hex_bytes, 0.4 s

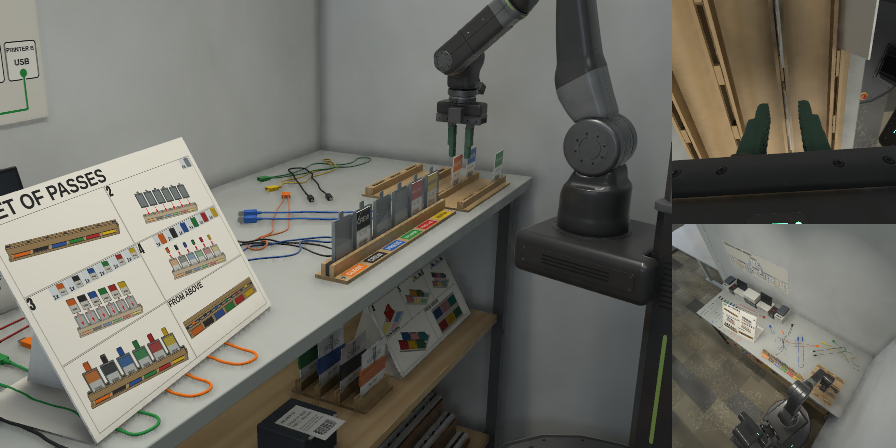R 295 417 1855, 0 100 0, 86 0 -52, 28. Base. Camera 1413, 0 31 95, 100 0 0

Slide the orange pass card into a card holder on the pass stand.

800800800800800800FFF800800800
